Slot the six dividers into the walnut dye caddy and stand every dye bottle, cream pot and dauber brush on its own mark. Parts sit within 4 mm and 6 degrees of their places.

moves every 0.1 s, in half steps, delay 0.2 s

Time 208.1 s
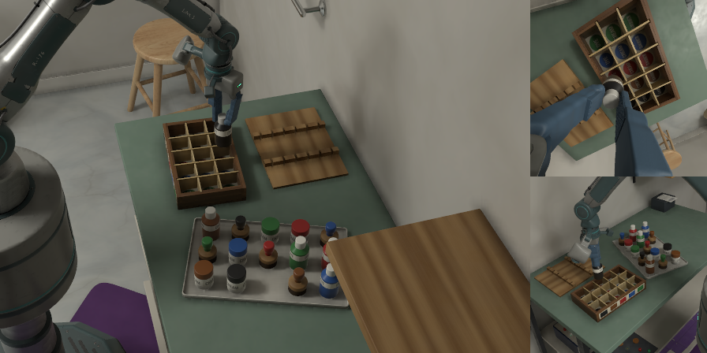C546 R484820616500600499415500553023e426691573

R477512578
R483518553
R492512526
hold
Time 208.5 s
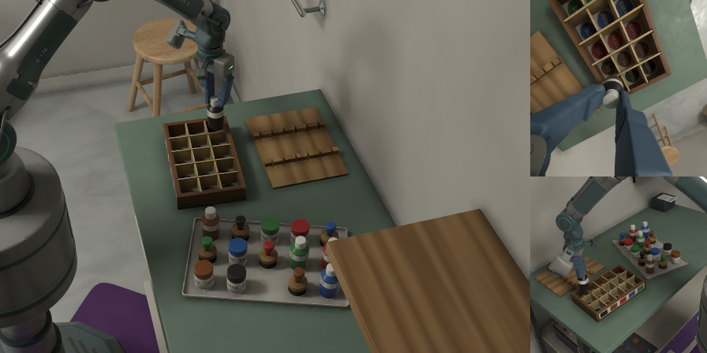C546 R478823634500600499415500553023e424697584

hold
hold
hold
R499498498
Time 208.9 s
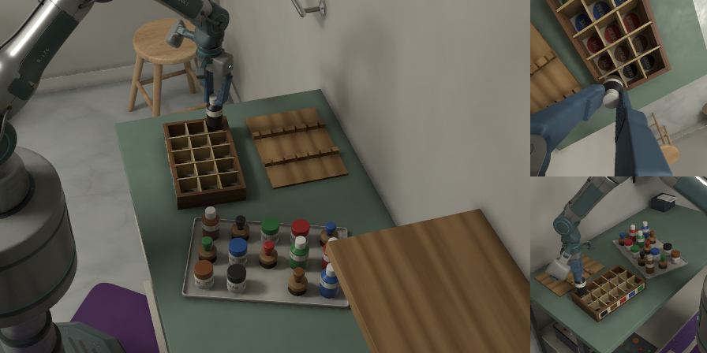C546 R478824637500600500415500553023e424699586

hold
R500498496
hold
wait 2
R501502497
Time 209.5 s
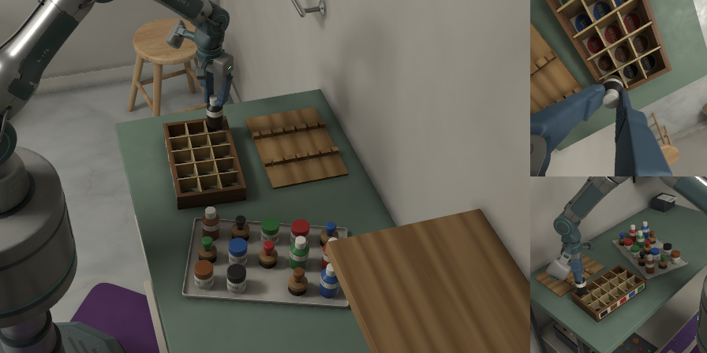C546 R478824636500600500415500553023e424699586

R502508499501500502500
R502514499
R499516498
R499526498
R497534499
